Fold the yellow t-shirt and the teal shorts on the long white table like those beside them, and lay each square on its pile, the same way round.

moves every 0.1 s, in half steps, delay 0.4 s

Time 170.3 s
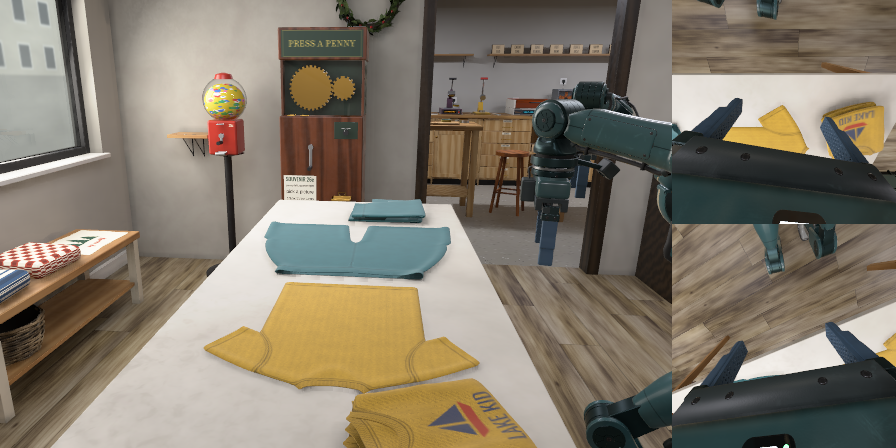C516 R642563539500600499467499406110e687521598 L588571450501600500467500405110e629528388

hold
B505501505
B517502517
B532505532
B545508544
B552509551
B551509551
B545508545
B533505533
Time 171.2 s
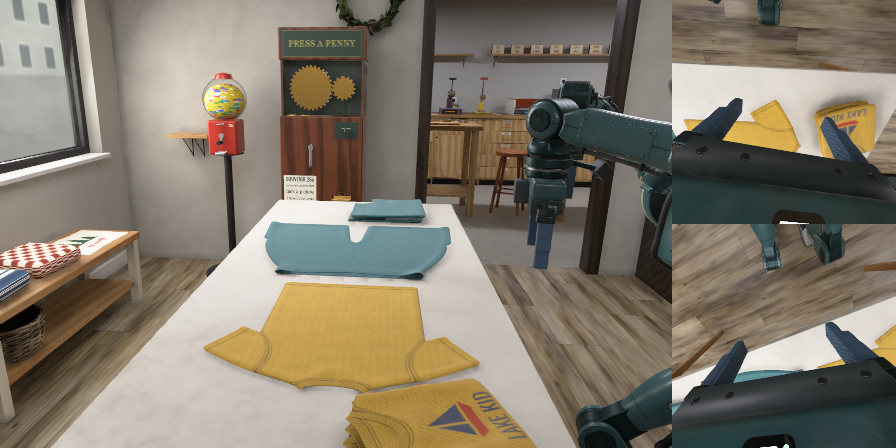C516 R629563536500600499474499404110e675521598 L582571444500600500474500403110e627528386

B517502517
hold
hold
hold
hold
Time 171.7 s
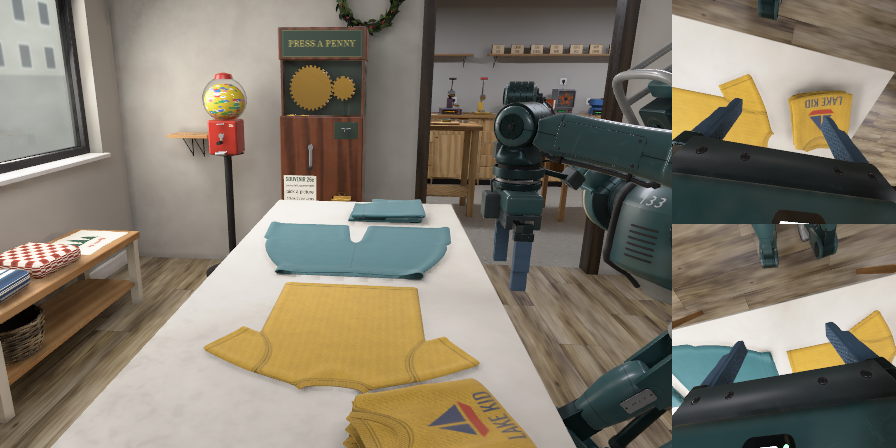C516 R597564525501600499489500401110e631521593 L565571426501600500490501401110e620528376

hold
hold
R484506502501500503496 L498506512500500504496
R468514505500500506491 L494514521502500507490
R459520506501500509500 L493518529501500509500
R457522507500500511494 L493520534500500511494
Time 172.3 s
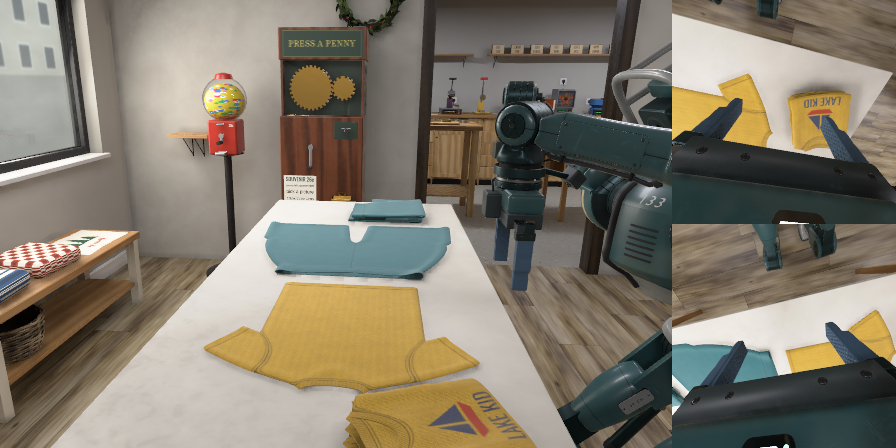C516 R598563525501600499489499401110e629521592 L566571426501600500490500401110e620528375

R450526507502500511500 L492524538501500513500
R446530507501500513493e490510498 L491530540501500513492
R444534506501498513500e490510498 L489532539501500513500
R443538508501498515492 L491534540502500516492
R443542508501500515500 L491538540502500516500
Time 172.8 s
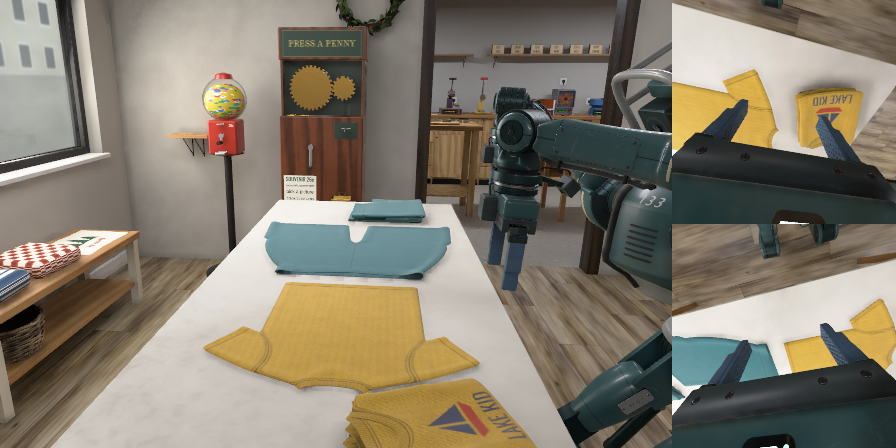C516 R590567527495600500489499401095e627524593 L565574432494600501490500401094e618528377

R443546508502500516492 L490542537502500516491e489496513
R444548506502500516500 L491542535502500518500
R447550505502500518493 L492542533502500518491
R448552506502500518500 L493546529502500518500
R453554506500498517492 L494546526502500518493
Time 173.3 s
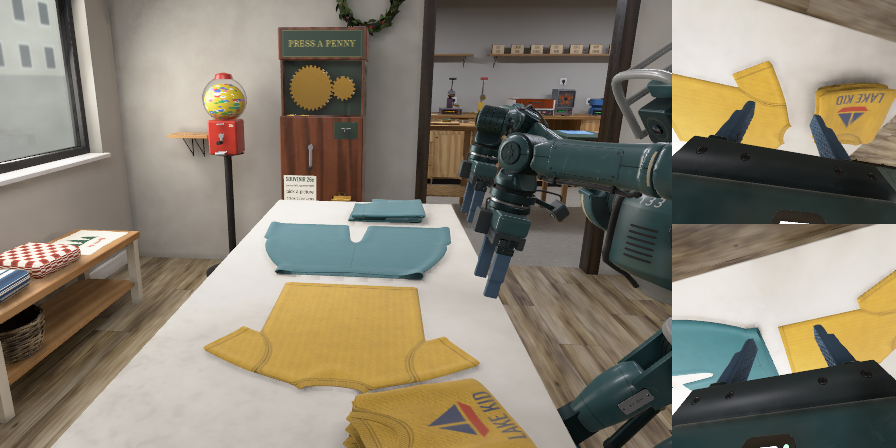C516 R575577529482598501490499401080e623528592 L562584443480598502490500401078e615528379

R455554504501498515500e487520499 L496546522502500516500
R458554503502500516495e486518497 L495546518503500514497
R463554503501500515500e486520497 L496548516502500511500
R467554502499500513496 L499548515501500509497
R471552504500500511500 L499546513502500507500
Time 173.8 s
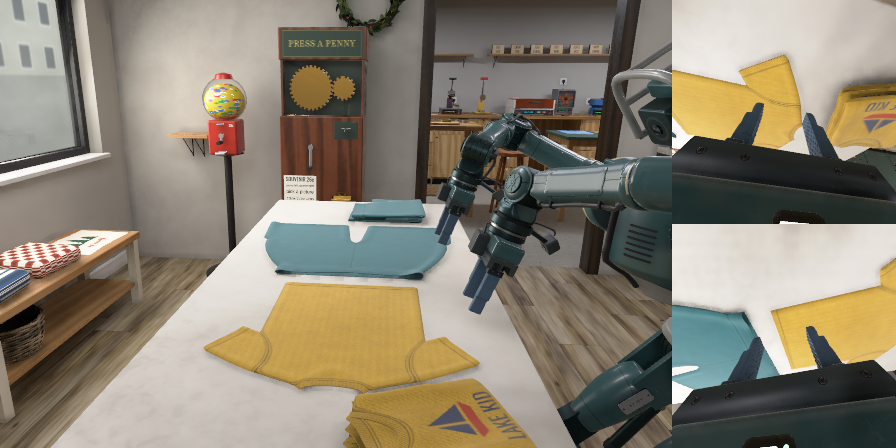C516 R560591531467594503490500400057e618534592 L560596451464593503490499400053e611529383

R473552503501500509497 L496544509502500507497e477534504
R478550502502500507500 L497542507502500507500e478536502
R480546501502500507500 L499538504500500506500e483526504
R485540501500500506500 L499534504500500504500
R489534502500500506500 L499528502500500504500
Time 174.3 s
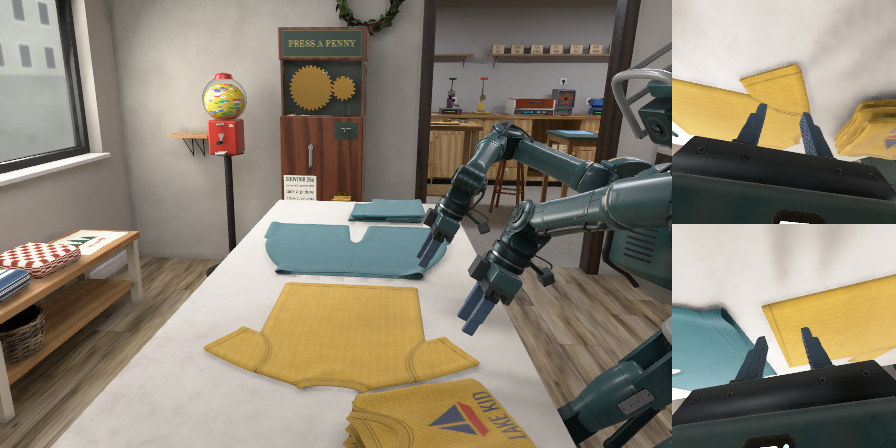C516 R551605532457590504490500400048e614540591 L559607455456590504490500400047e605532386

R494520500 L500516500
R498506499499500502497 L502506501500500500497
L500500500500500500497
hold
hold
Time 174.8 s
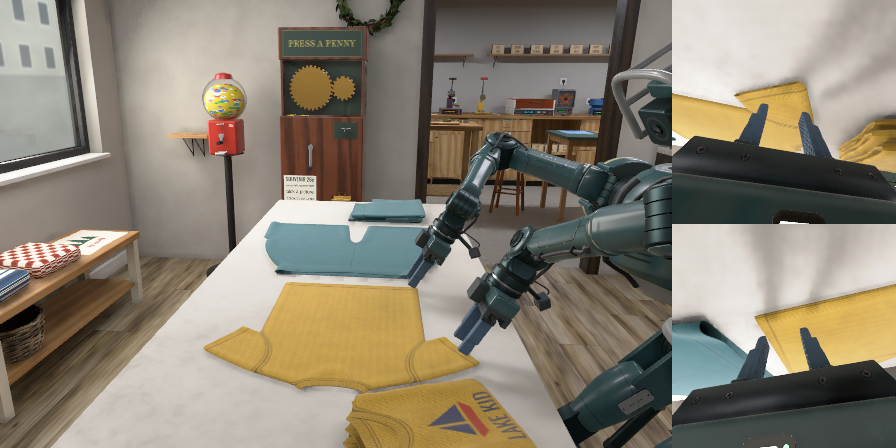C516 R546618533451587505490500400045e611546590 L559619457451587505490500400044e601539388

hold
R502502501 L500502500500498500500
R502506501 L499506502500494500500
R502512501 L497510503500490500500
R502512501 L497512501500488500500
R502512501 L497514501500486500500
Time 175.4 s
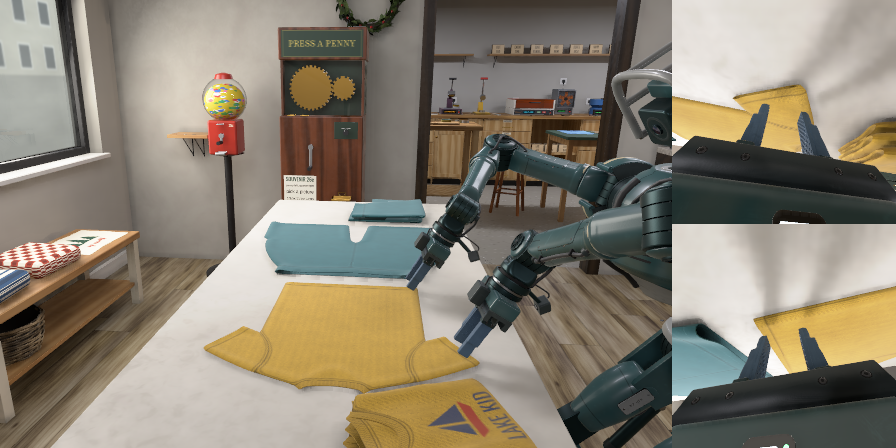C516 R545619532450586505490500400042e611547590 L559619457450587505491500400041e600540388

R502514501 L497512501500486500500
R501514503 L497512501500488500500
R501512503 L497514501500488500500
R502510501 L497512501500488500500
R500510500 L497508501500492500500
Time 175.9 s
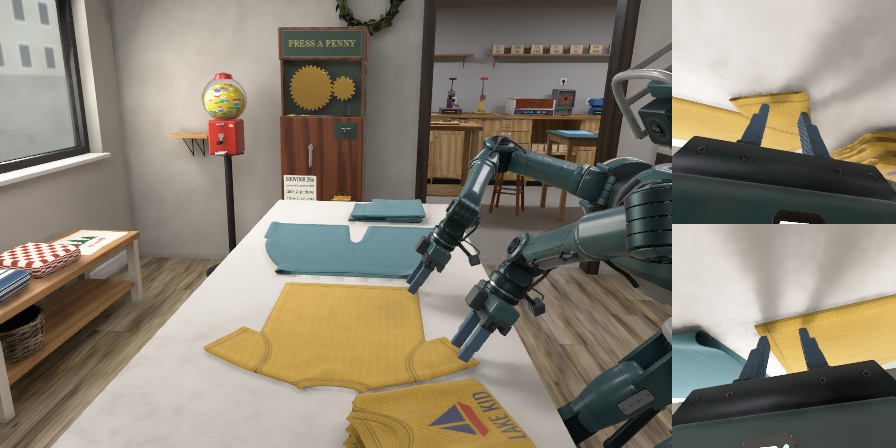C516 R546622533450586505490500400042e611548590 L558622457450587500500500400041e598541391

R500506500 L500506500500496500500
hold
hold
R501506498499500497497 L500506500501500498497
R501506498499500497492 L500506500501500498493
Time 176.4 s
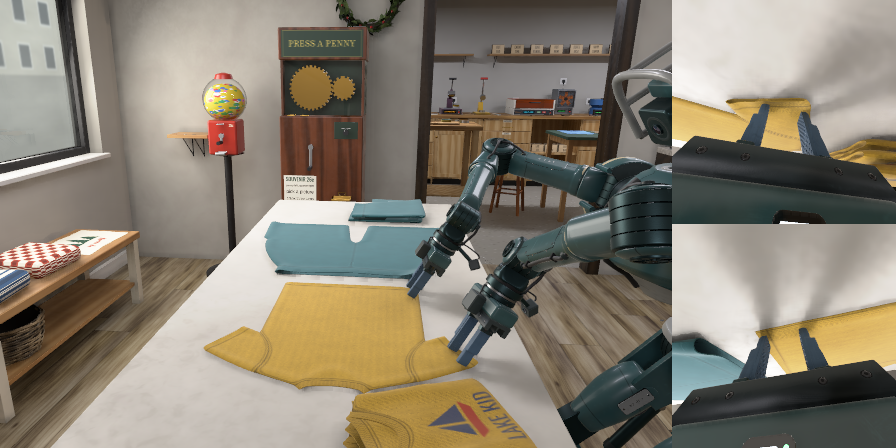C516 R546624533449586505490500400042e610550590 L558624458450586495510500401041e595542395

R500506496 L499506502
R500506496501500498497 L499506502499500497496
R500506496
R500506496500500500495 L501506503500500500496
R500506496
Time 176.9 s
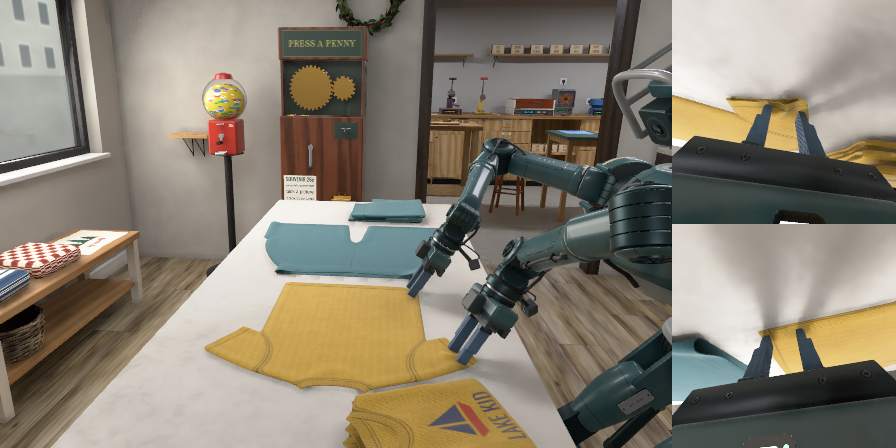C516 R546624533450586505490500400034e610550590 L558624458450586495511500401034e595542395

R501506496499500497496 L501506503501502498496
R502506494
R500506496500500500496 L500506500501500498496
R500506496
R500506496501500498496 L499506502498500499495
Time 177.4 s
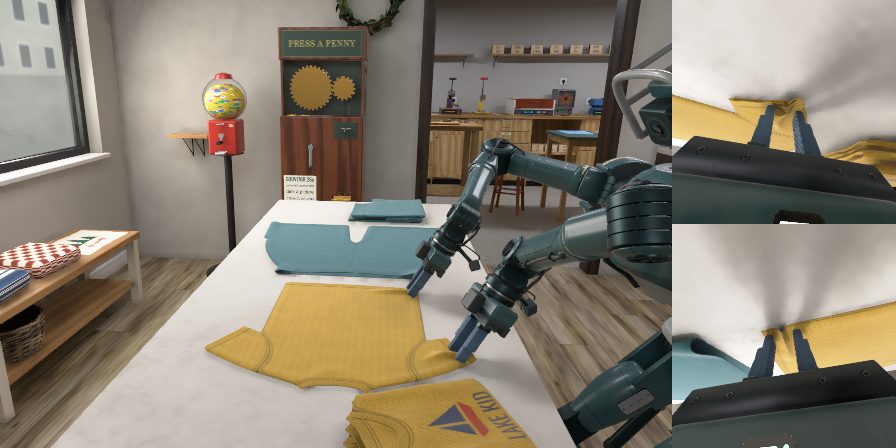C516 R546624532449586505490500401026e609550589 L558624458450586494512500401026e595542395

R500506496
R500506496498500499493 L501506503501500498493
R500506494498500499493 L501506503501500498493
R500506494 L501506503
R500506494501500498495
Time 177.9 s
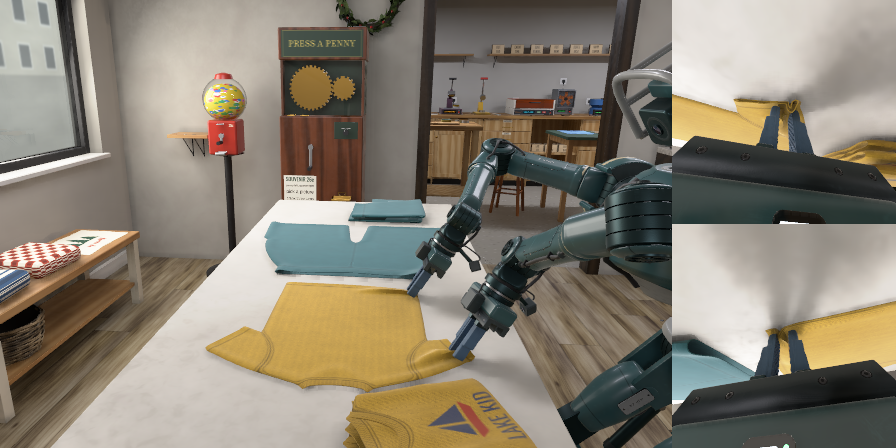C516 R546624531450586506490501401014e609550588 L558624459450586494511500401014e594542396

hold
hold
hold
R503498499 L502498501
R506490500499500497500 L504490501501502498500
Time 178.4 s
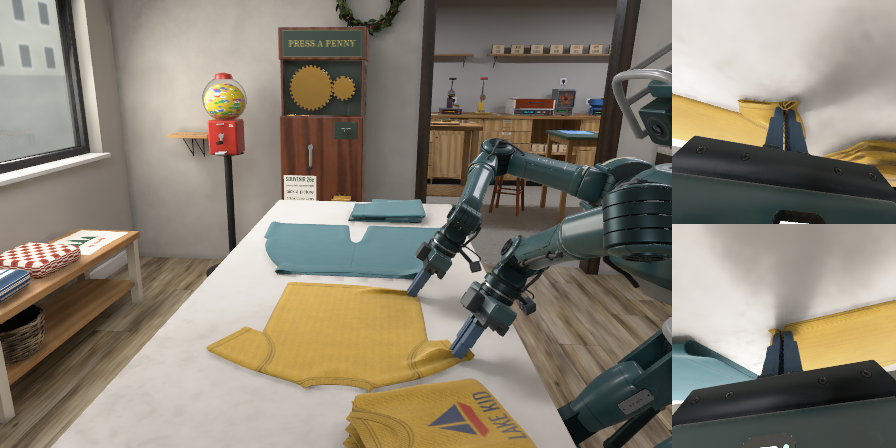C516 R546624529450586505490500401003e608550587 L558624459450586494512500401005e594542397

R507484503499500497500 L506480502501502498500
R512482502499500497500 L510478502501500496500
R516488504500500496500 L512482502500500496500
R518496505 L514488503500500496500
R522498504501500496500 L519492505501502492500e504488500
R528500506500500496500 L524494505502502490500e504488500
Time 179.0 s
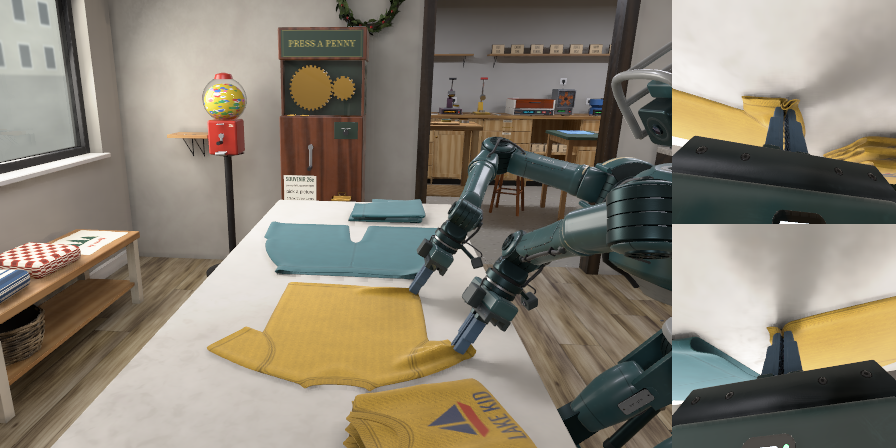C516 R547622530451587505490500400003e609549588 L559622460451587495511500401004e595541396

R531500508500500496500 L530496505502502490500
R536500507500500496500 L534496507500502489500
R538500506500500494500 L538496506500502489500
R540500507500500494500 L543498506502502490500
R541500505500500496500 L543498506502502490500
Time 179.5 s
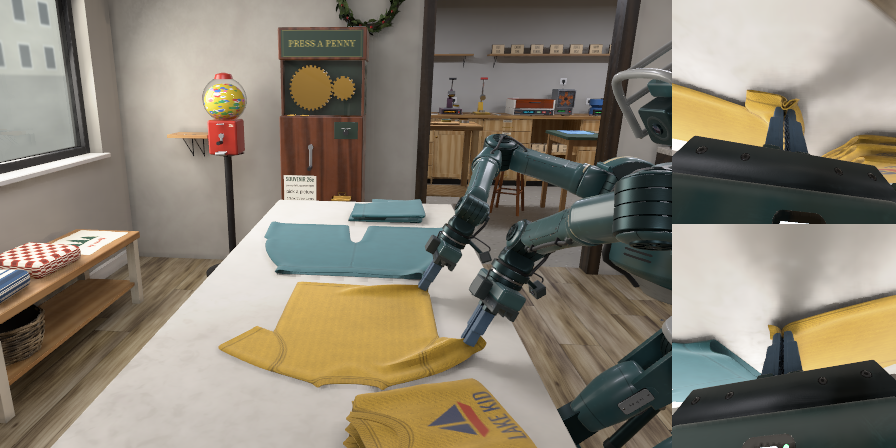C516 R554621531454589504490500400003e611547590 L564619461457590496510500401004e596538395

R541500505500502496500 L541498505500502489500
R539500504500502494500e512488509 L540498502500502489500
R536500501 L538500502502502490500
R536498501500500496500 L536500501502502490500
R535500503500500496500 L535500503500502489500e502494501
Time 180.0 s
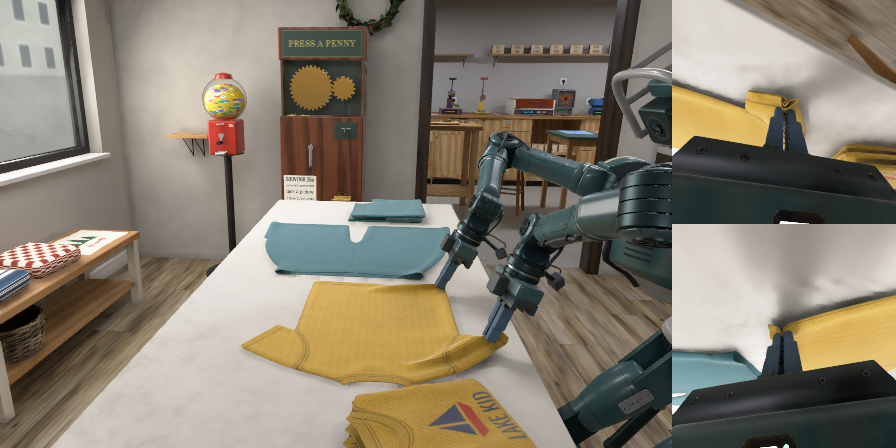C516 R564621532458591504490500400003e615546595 L575618462466594497508500400004e597537395

R533500502500500496500 L533498502500502489500e504492501
R532500501501500496500 L534498500501502492500
R530500499501500496500 L532500500501502492500
R530500499500500496500 L528500500501500492500
R525500501 L526500499501500492500
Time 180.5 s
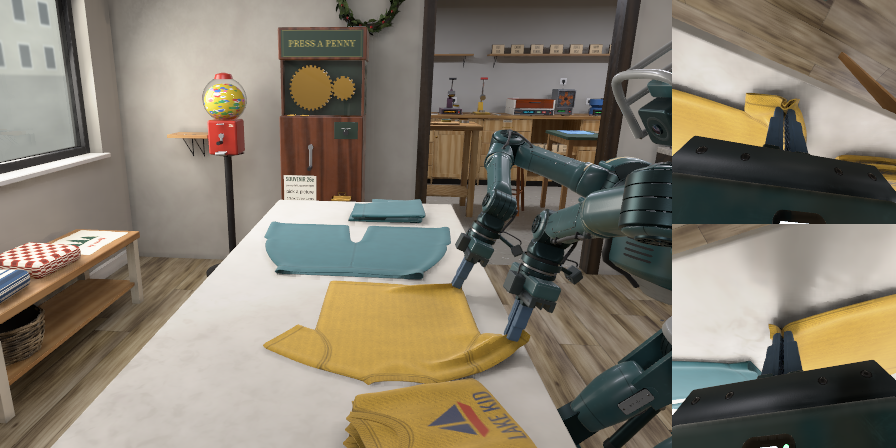C516 R574620533462592503490500400003e618545597 L585617463475597498506500400004e598536394

R523498500501500498500 L524500499500502494500
R520498499501500498500 L522500500500502496500
R515500499 L517502500500502496500
R509500499499500497500 L511502500
R504500500
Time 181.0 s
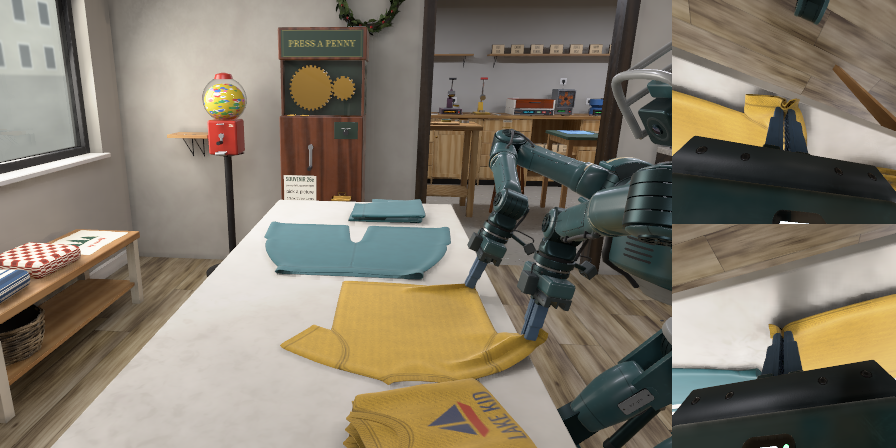C516 R582620533465593503490500400003e620545599 L593617463482598499505500400004e599536393

R500500500
hold
hold
hold
hold
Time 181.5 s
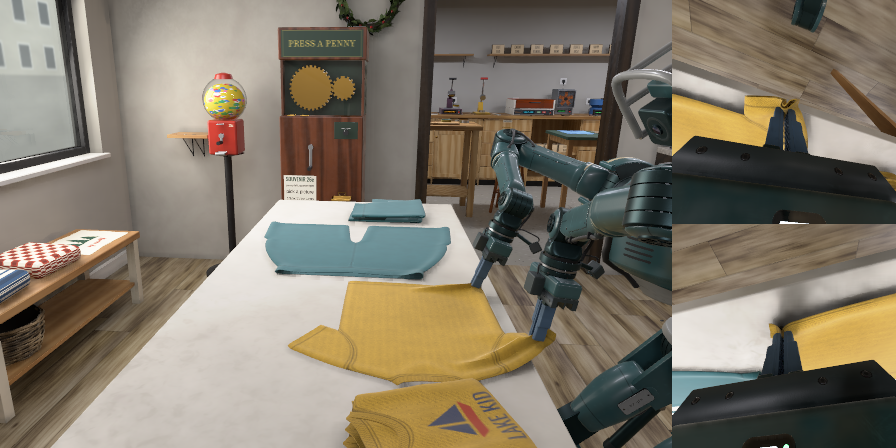C516 R585620532466594503490500400003e621544600 L596617463484599499504500400004e599536393

R498496499501500498500 L496490500501500498500
R496494500501500496500 L491480501
R493490502500500496500 L489476502499502497495
R493490502500500496500 L487476501
R491490501500500494500 L482472502501502498500
R489488500499500491500 L480470501501504496500e510488495
R487488501499500491500 L476472501
R489490502501500492500 L473472503499504497500
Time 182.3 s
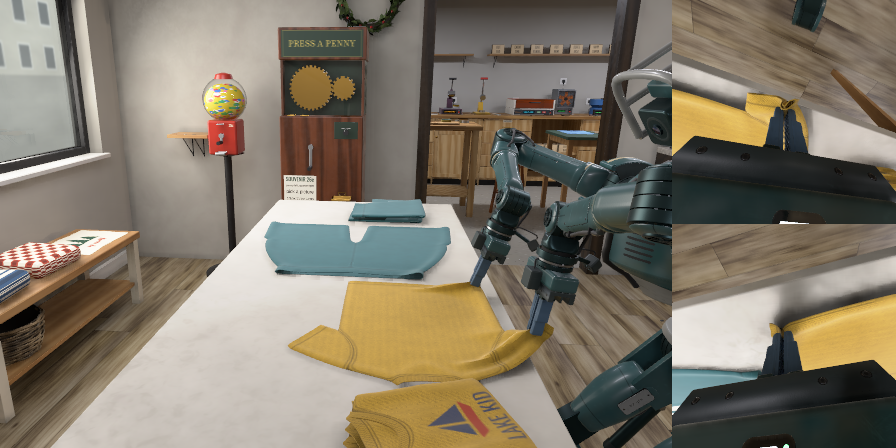C516 R584619532468595503490500400003e621544600 L594614463486599499503500400004e600535392

R487492501501500492500 L471474502499504497500
R485490501499502491500 L467476502500504496500
R484492502499502487500 L463478503500506494500
R482492502498500484500 L460480504499506491500
R478492500498500482500 L454480504499506491500
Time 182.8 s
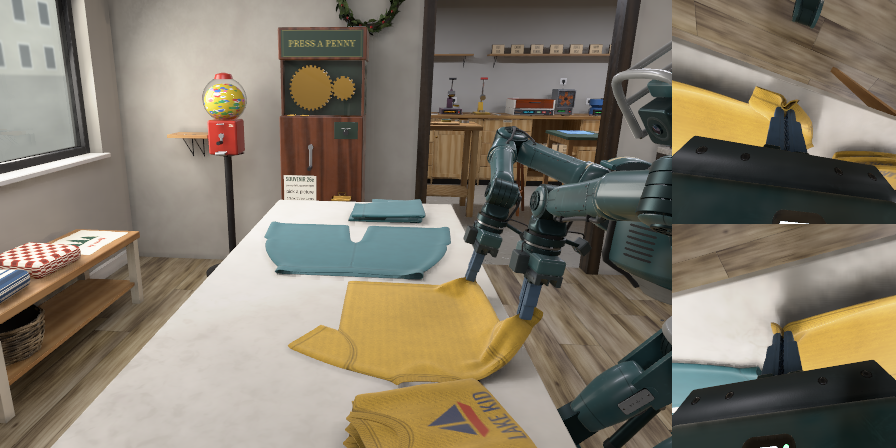C516 R581616533475597502491500400003e621543599 L589607463488599500501500400003e602533391

R478494502498500482500e486494482 L448482506499506491500
R478494502498500482500e485498484 L447484505500508489500
R478496502498500482500 L447488505500508489500
R478500502500500483500 L445494505499506491500
R478500500500500483500 L447502505498506489500
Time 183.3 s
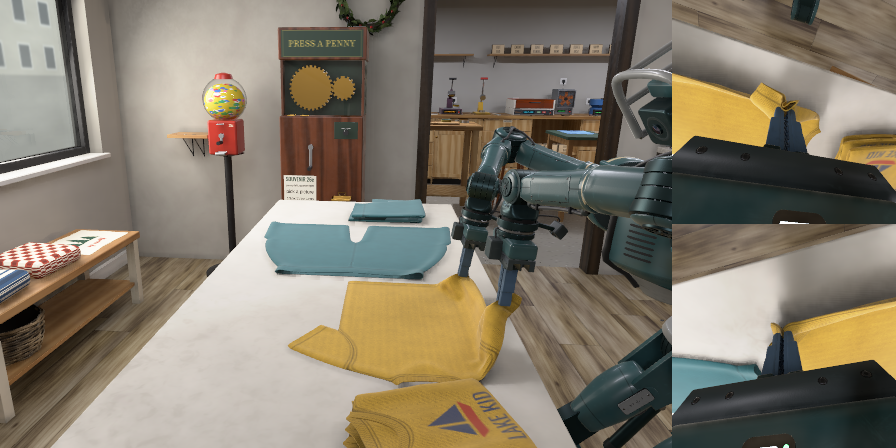C516 R577614533486599501490500400003e618543597 L579601464494600500496500400003e600534393

R480502501498500482500 L447510505498508489500
R480506503498500482500 L447518505498508489500e478512541
R481510504499500485500 L447526505497506490500e478518541
R482510502499500485500 L449528504499506491500e476526540
R485512501499500485500 L454532504499506491500
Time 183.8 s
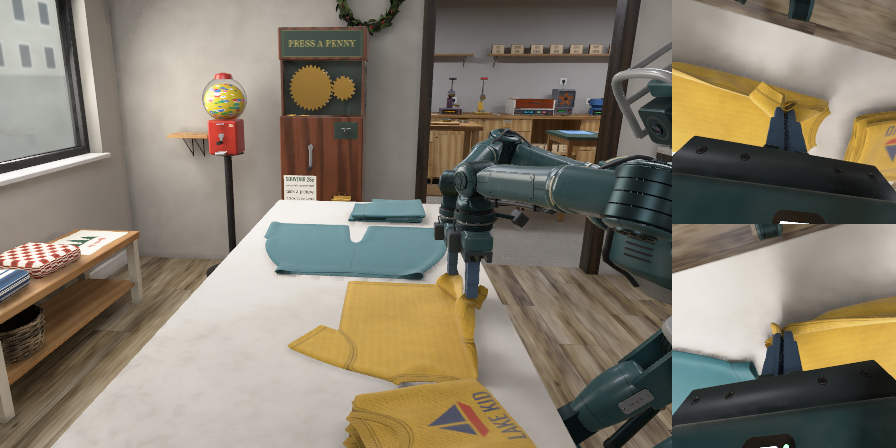C516 R570613534505600500490500400003e613544592 L563598466505600499490500401003e595536400

R485510501499500485500 L458532503499506491500
R489510502499500485500 L464530504497506490500
R489510500499500487500 L469528503498506493500
R491512501498500489500 L473530503498504493500
R494510500500500489500 L476530501498504495500
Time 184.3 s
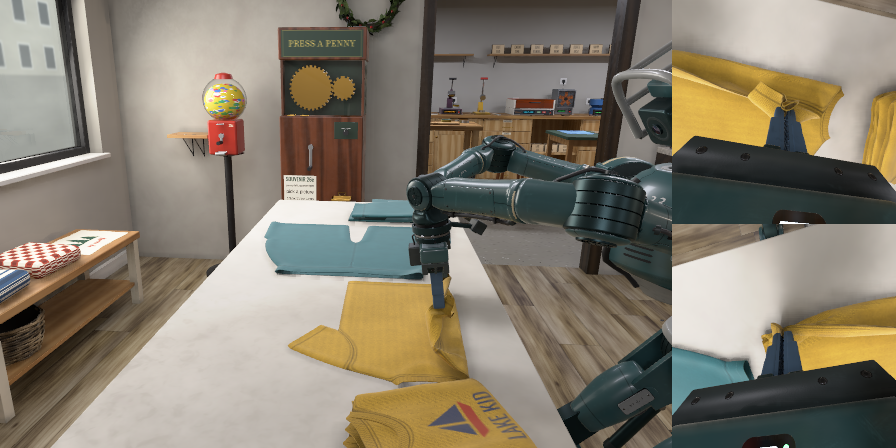C516 R566615534521598498491500400003e608548586 L549604467516599497483500401003e588543411

R496510500500502489500 L480528503498504495500
R496510500500500489500 L482526502500504496500
R496508500499500491500 L485522501500504496500
R496508500500500494500 L489520500
R497504501501500496500 L493512502
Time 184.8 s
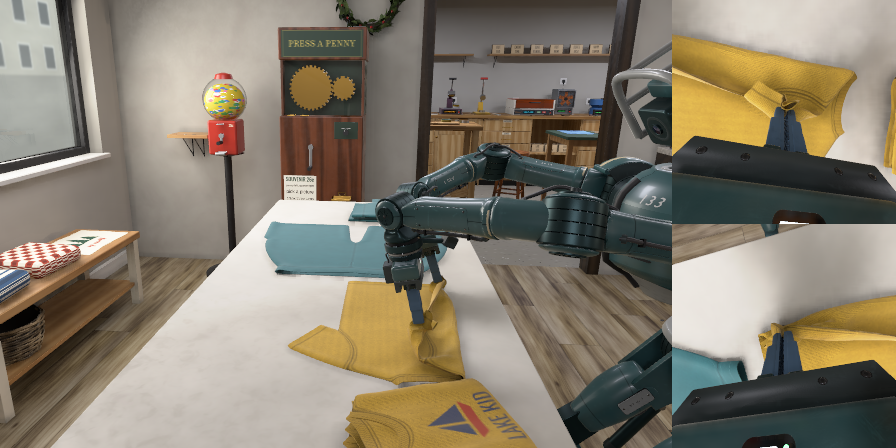C516 R563618535533594497491500400003e604552580 L541613468523597495479500402003e584550421

R500502500501500498500
hold
hold
L500498500501500498500
hold
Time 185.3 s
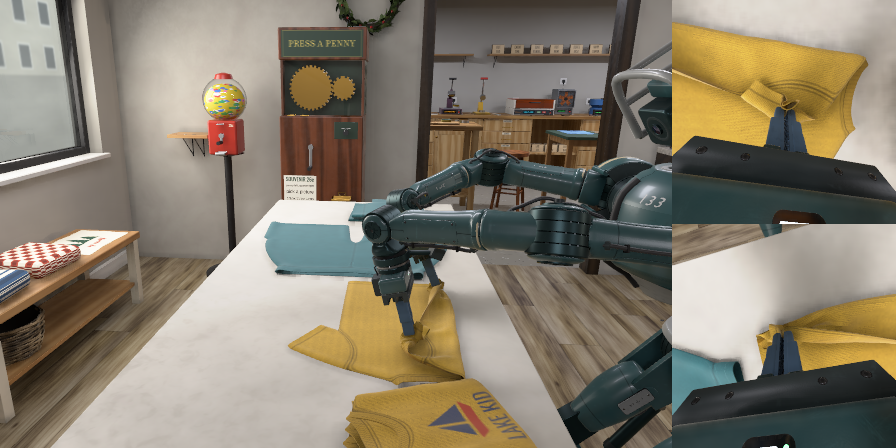C516 R562620535540592496490500400003e602555577 L537618468526596494477500403003e583555427

hold
hold
hold
R502500501500500496500 L503500499497502497500
R504500500498500493500 L504500500497502492500
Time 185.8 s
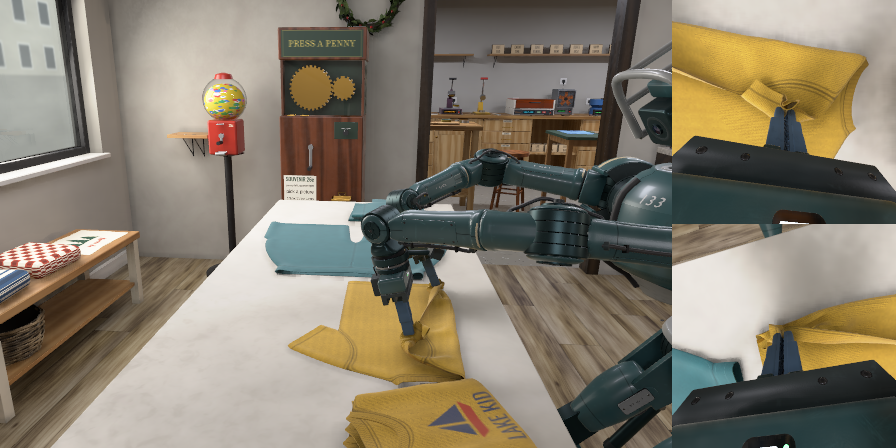C516 R562620535540591496490500400003e601555577 L537618469527596494477500403003e583556428

R504500500500500489500 L509502499498502489500
R507498498501500487500 L509502499496502488500
R509498499499500487500 L510500497495502485500
R509498499499500487500 L511500500496502483500
R509498499499500485500 L511500500496502483500
R509498499499500485500 L511502498495502485500
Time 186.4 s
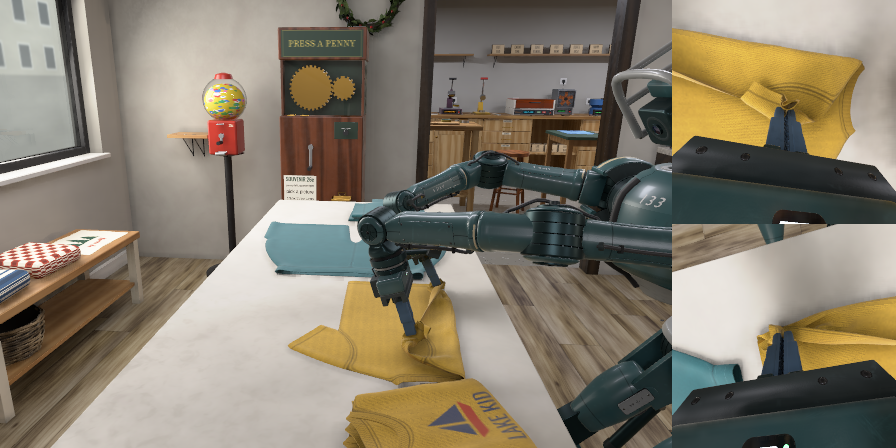C516 R563620535545589496490500400003e601556576 L538618468532595492476500403003e582557431

R509498499499500485500 L511500498497502486500
R507498498499500487500 L511500498497502486500
R506500500498500489500 L511504498497502486500
R506500502499500491500 L508502501497502490500
Re496504494 L504498501e506498528
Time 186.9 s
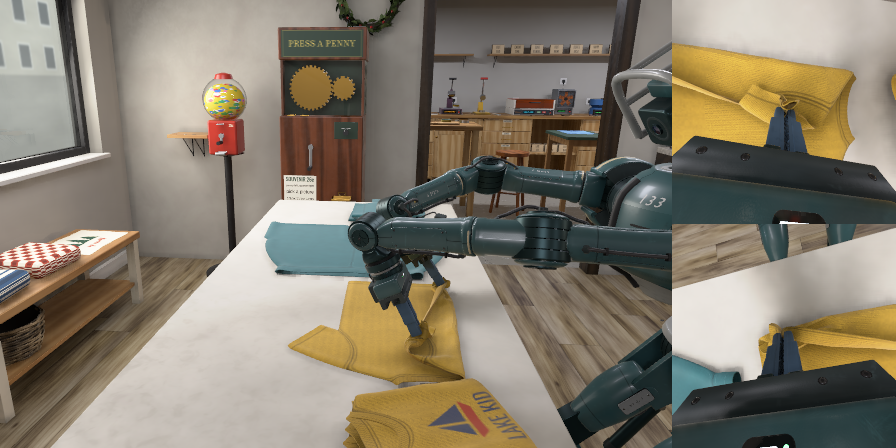C516 R565619534557582494490500400003e599559572 L541618468546588488474500403003e583562440

R501498498501500498500
hold
hold
hold
hold
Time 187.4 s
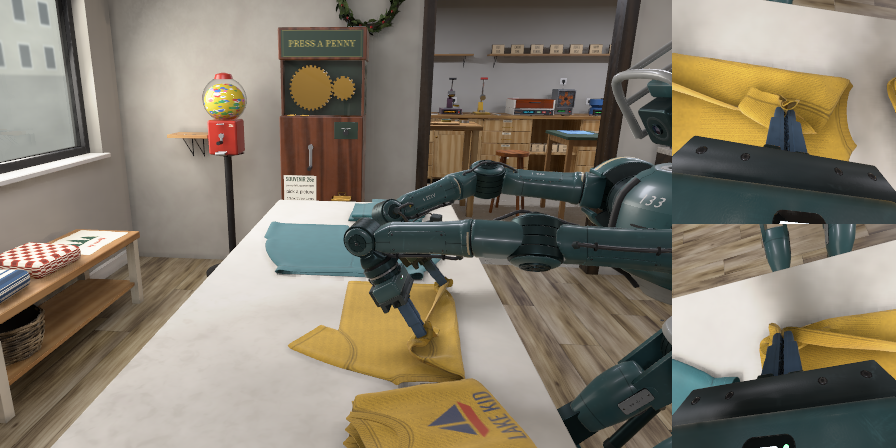C516 R567619534564577494491500400003e598561569 L543618468553584485473500404003e584565449

R502498501500500504500 L505492498500498504500
R506494500502500507500 L511482498502498507500
R509490499501500509500e509476521 L519472496503496510500e498438422
R509490499501500513500 L524470499504494512500e503442420
R511490500501502515500 L529466496504494517500
R513490499501502515500 L534466496504492517500
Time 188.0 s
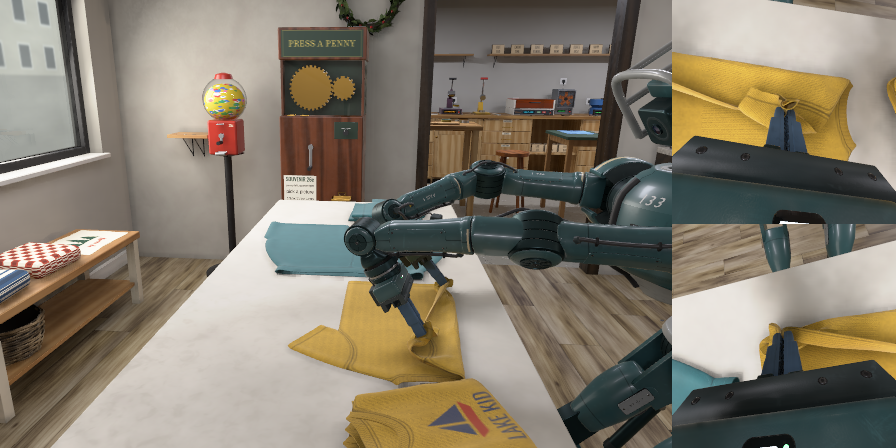C516 R567619534563577494491500400003e598561570 L543618468552584486474500404003e584562446

R515492499502500518500 L538470495504492517500
R516496498502500518500 L541474494504492517500
R516496498502500518500 L545476494504492517500
R518498498502500518500 L547478494502492516500
R518500498502500518500 L547482494501492515500e532460455
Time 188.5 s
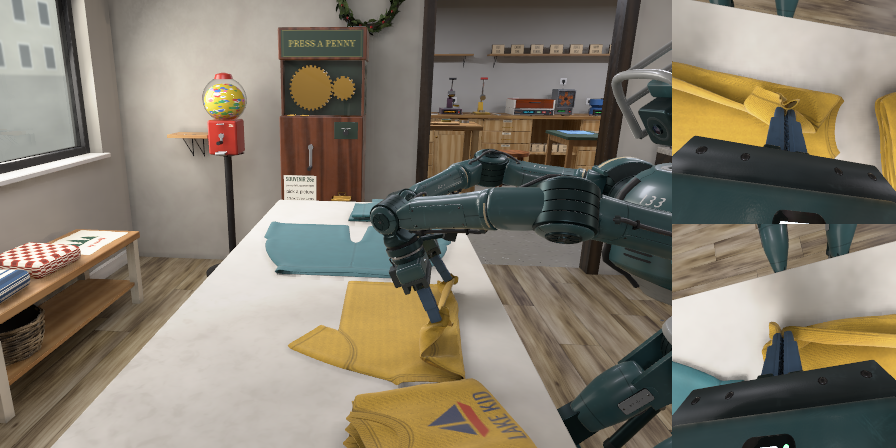C516 R570616534553585494490500401003e602555577 L550610467541591491479499402003e585544425

R518500498502500518500 L549486495501492513500e533462459
R516500498501500515500 L547490494501494513500
R516500498501500513500 L543492495501494513500
R513500499501500513500 L536494495502494511500
R513500499500500511500 L532496495501496509500
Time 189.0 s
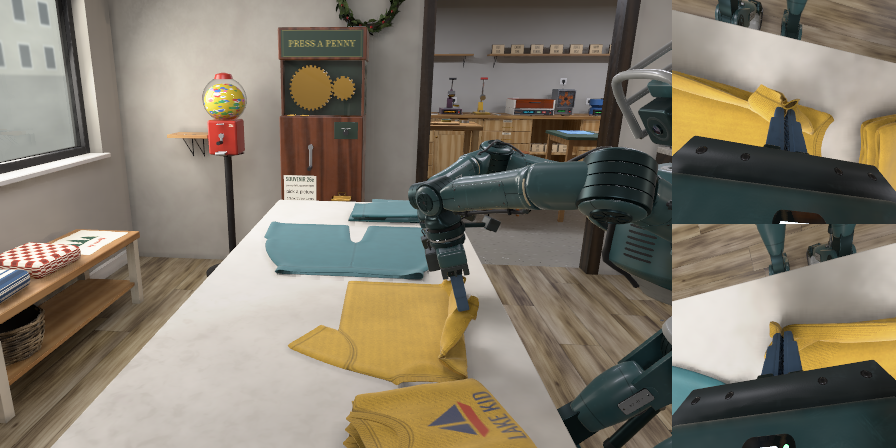C516 R574616533539592496490500400003e607550585 L561604465527596496486500401003e593532409

L516500498501498503500
R496500500500500496500 L496504500500500494500
R489502500500500489500 L478508500498504489500
R487502499499500485500 L474510501499504487500
R487502499499500485500 L471512502499504487500
